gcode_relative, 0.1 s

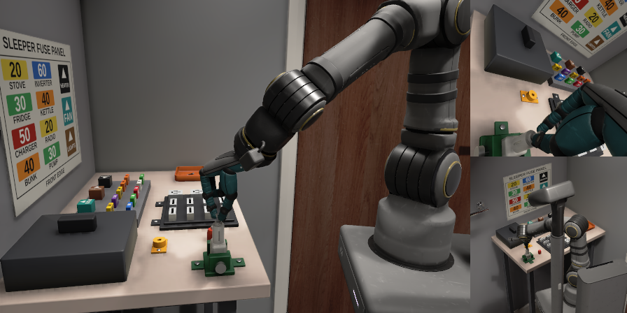R 411 150 972, 4 -4 -100, 89 -46 6, 0, tips 12 31 104, 14 45 105, 6 38 52. Base. Camera 314 629 1188, 14 -96 -24, -99 -15 2

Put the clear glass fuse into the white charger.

M100 (thumb) 0.0 -2.1 0.0
M100 (index) 0.0 2.2 0.0
